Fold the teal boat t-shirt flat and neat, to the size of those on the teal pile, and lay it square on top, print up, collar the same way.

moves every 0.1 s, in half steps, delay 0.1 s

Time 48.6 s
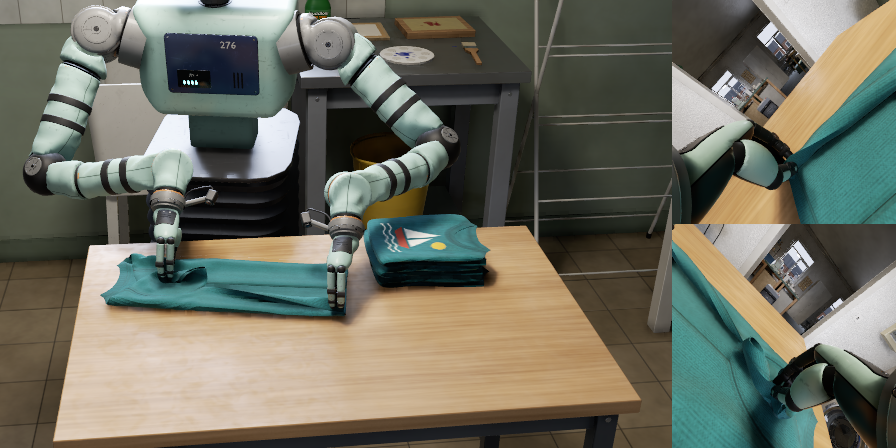C526 R430718643499597475497475403000t514537603i518548605m504545604e361695700 L507719623499597474504526597000t514465602i518452604m504452604e557682714

R500496504t499497501i500499500m500503501 Lt500491497
Rt499492501i500503500m500506501 L500496504t500495498i499506498m500502499
R499496506t499491501i500503500m500506501 L500496507t499503501i499500500m500498500
R499496509t499489501i500507500m500507500 L499494509t498510502i500495501m500494501
R499496509t500495501i500504501m500503501e497498498 L499494509m500495501
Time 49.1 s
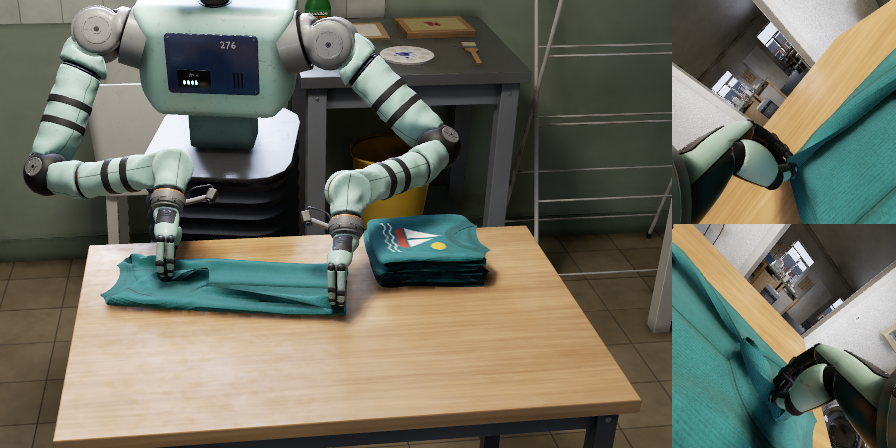C526 R430718643499597475497475403008t513529604i518550605m504550605e361695700 L507719624499597474504526597002t514466603i517451604m503451604e557682714

R499494509t500494500i500506500m500506500 L499496509t499512502i501492501m500493501
R499494509t500497500i500503500m500503500 L498494508t500505500i500497500m500498500
R499496509t500493500i500506500m500507500 L498494508t500507500i500494500m500493500
R498494508t500497500i500502500m500502500 L499494509t500501500i500499500m500498500
R498494508t500493500i500507500m500507500 L499494509t500506500i500494500m500493500
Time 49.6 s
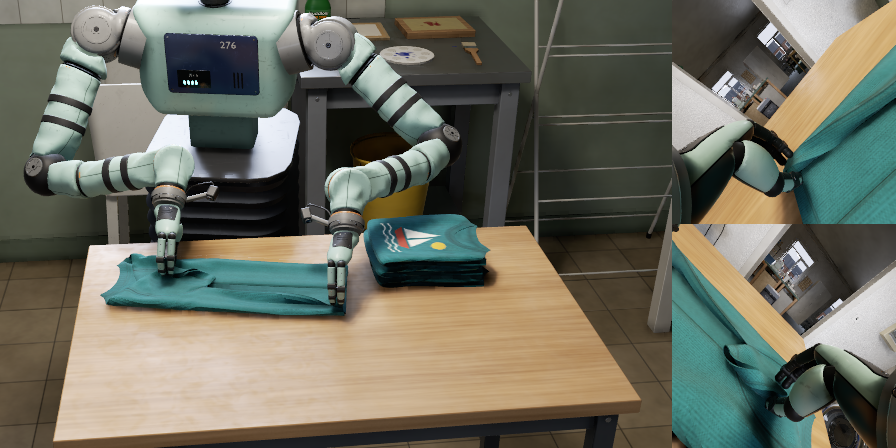C526 R430717645499597475497475403024t512521604i518557605m504558605e361696700 L507718626499597474504526597022t513478604i518443605m503443605e558682715

R498494511t500498500i500502500m500502500 L498494511t500502500i500498500m500498500
R498494511t500493500i500507500m500507500 L498494511t500507500i500493500m500493500
R499494509t500498500i500502500m500502500 L499492509t500502500i500498500m500499500
R499494509t500493500i500507500m500507500 L499492509t500507500i500493500m500494500
R498494511t500492500i500507500m500507500 L498494511t500509500i500492500m500492500
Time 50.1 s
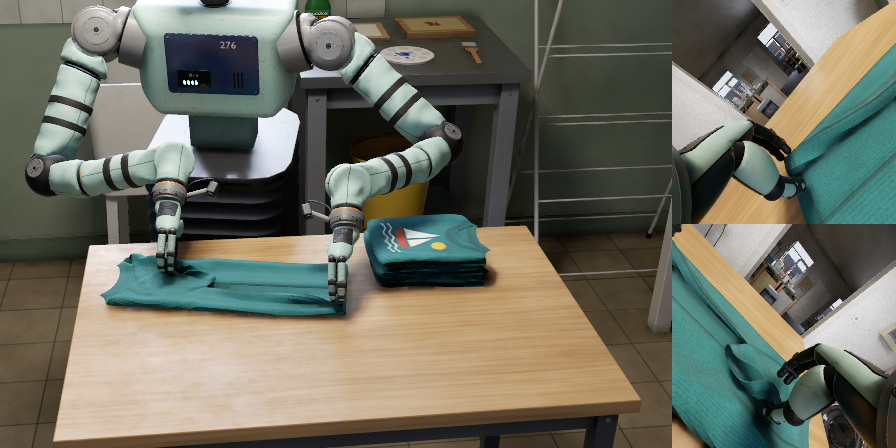C526 R430716647499597475497475403036t512515604i518564605m504564605e361697702 L507717628499597474504526597034t512484604i518437605m503437605e559682717

Ri500507500
Rm500504500
L499496502i500498500
hold
L499496502503500499500
R501494498514500499500 L498494499514500499500
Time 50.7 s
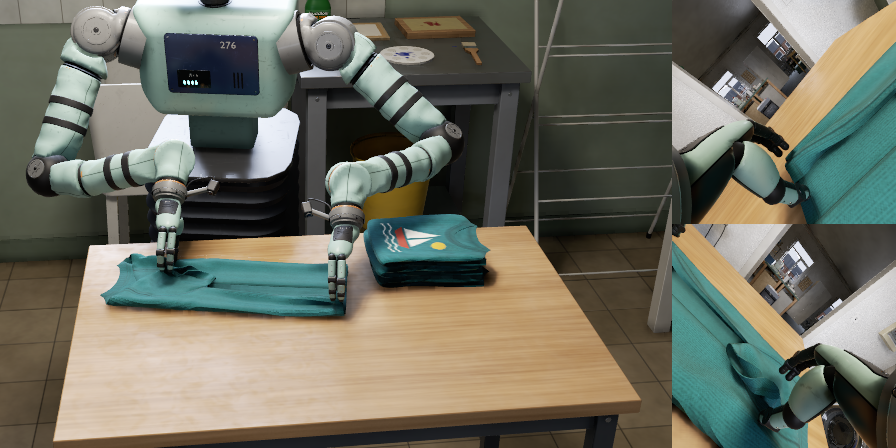C526 R430716648499597475497475403050t512508604i518571605m503571605e361697702 L507717629499597474504526597050t512492604i518429605m503429605e559682718

R503492495529500499500t501501500i500499500m500499500e524500487 L498494496529500499500t500499500i500501500
R502494492533500499500e528498484 L499494495533500499500
R502496492531500500500 L499494497532500498500
R500494496526500499500 L498494499529500499500m500501500
R500494500524500498500 L498494499523500500500
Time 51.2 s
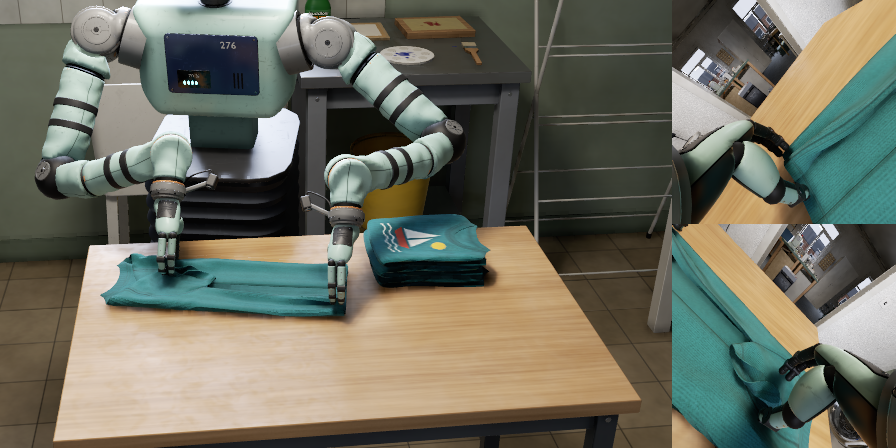C526 R431715647500600498496498400049t513509604i518570605m503570605e367697700 L507717628500600498504502600049t512492604i518430605m503429605e559677708

R499498502522500499500 L498496499521500501500
R499500502519500500500 L497498501519500500500
R499502502516500500500 L497500501517500499500
R498502503514500499500 L500500500515500498500
R499502506510500499500 L499500502512500500500
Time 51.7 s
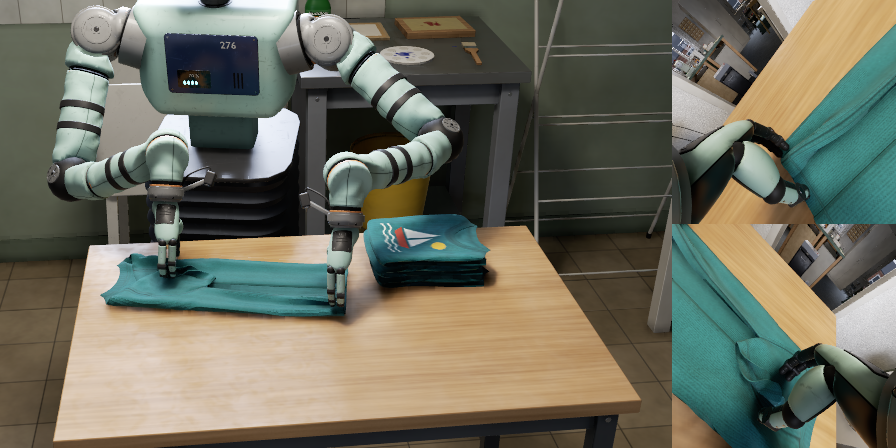C526 R432716648500598518497518402049t513509604i518570605m503570605e374698699 L507717628500598518504482598049t512491604i518430605m503430605e556673701

R498502511507500500500 L498500503507500500500
R499500513 L498498508
R499498518 L500498512
R498498522 L500498516500500500500
R499498525e497506510 L499498521
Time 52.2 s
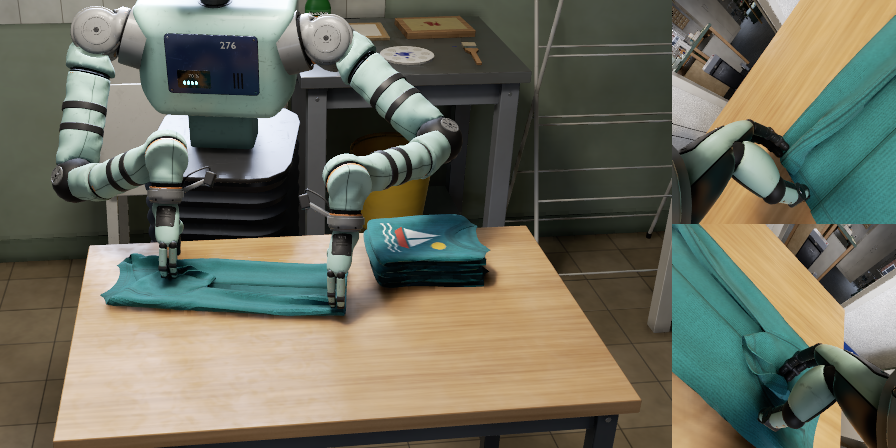C526 R432717650501597524497524403049t513509604i518570605m503570605e375699700 L507718630501597524504476597049t512491604i518430605m503430605e556673699

R500498528e497506510 L498498522
R500496528 L498498522
R500498528e497506510 L500498523
R500498528e492502505 L500496523
R498496527e491500504 L498496522
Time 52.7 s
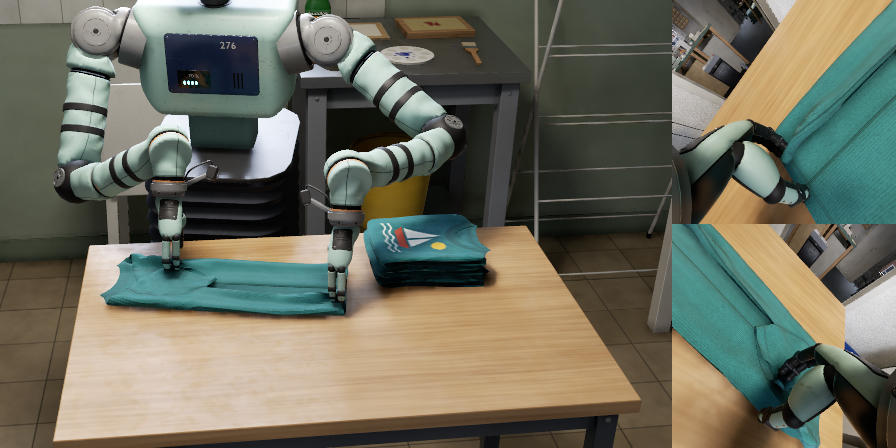C526 R432717657501597524497524403049t513509604i518570605m503570605e374701704 L508718635501597524504476597049t512491604i518430605m503430605e559672703

R498496527e492500502 L499498525
R498496522e495502504 L498496522
R499494518e501504505 L499496518
R499488513498500499500e504502505 L498492515498500499500
R498484508496500500500 L499484513496500500500
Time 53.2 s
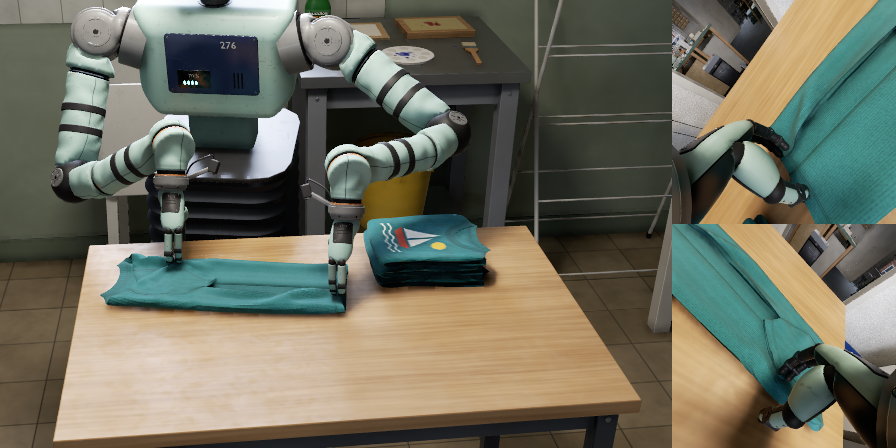C526 R432716664501597524497524403049t513509604i518570605m503570605e373702706 L508718641501597524504476597049t512491604i518430605m503430605e561672706

R496474507493500500500 L497474512493500500500
R494468506490500501500e501496491 L494466510490500501500
R494464506490500501500e489486479 L495464509490500501500
R492462505490500501500e486480473 L496464507491500499500
R490464501490498501500e479476469 L493462503491502499500
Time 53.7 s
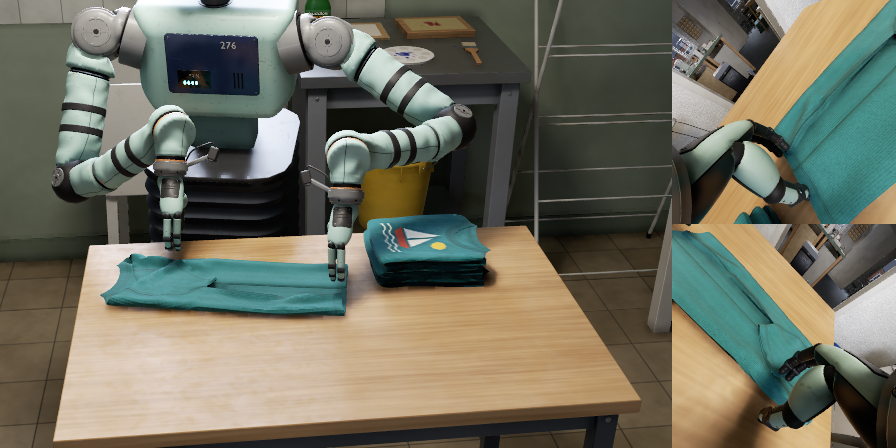C526 R431710665501599517497517401049t513509604i518570605m503570605e373701704 L507712643500599517504483599049t512491604i518430605m503430605e564669709

R488464497491496499500e472470465 L491464499490504501500
R484462493491494499500e467464462 L490464497490506501500
R478460489491492499500e461462463 L490462497490508501500
R476460486491488499500e458462468 L488460493492512502500
R472458481491486499500e457458474 L487458490493514500500
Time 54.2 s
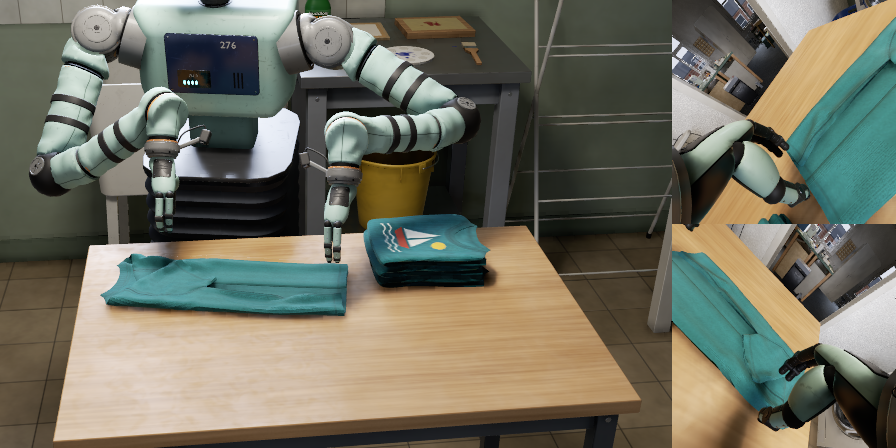C526 R427700663500600507501507400049t513509604i518570605m503570605e364693695 L505702642500600507508493599049t512491604i518430605m503430605e565665709

R468456476491484499500e449452477 L487456487491516499500
R469458477493484500500e447450480 L487460487490516501500
R480474486496492500500e467468489 L491474492
R492488498498498499500
hold
